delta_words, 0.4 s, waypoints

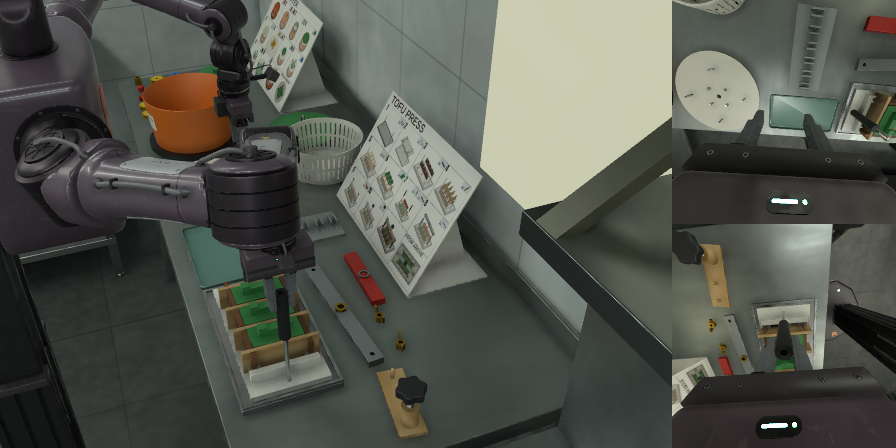R -105 794 899, 0 100 0, -94 1 -35, 21. L -226 777 1406, 0 100 0, 35 0 -94, 56. Base. Camera 1008, -1 58 81, 100 2 0

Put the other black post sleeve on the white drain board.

R right 1 down 47 tipaway 0 close 11 L right 0 B500500500
